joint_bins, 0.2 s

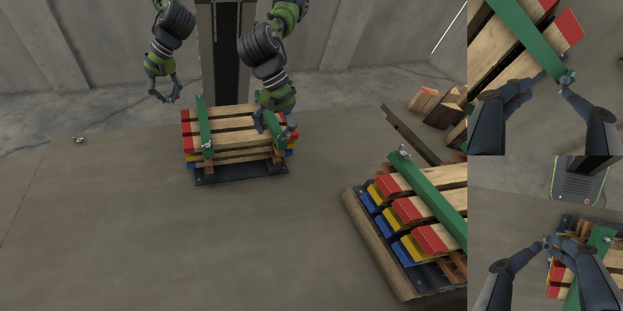R joints -8 -28 122 -40 -90 -97, 299 -260 182, -1 0 -100, -24 97 0, 8, tips 0 -13 145, 12 11 147, -12 13 146. L joints -32 10 86 -39 -87 -104, 513 31 182, 0 0 -100, 71 70 0, 43, tips 0 33 146, 12 -27 146, -12 -27 147. Torso joints 825. Base. Camera 969 -179 629, -64 14 -75, 19 98 3

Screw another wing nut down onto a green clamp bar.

128 128 128 128 128 128 0 128 128 128 128 128 128 128 128 128 126 125 132 128 126 129 63 128 127 128 128 128 128 128 128 128 128 128 128 128
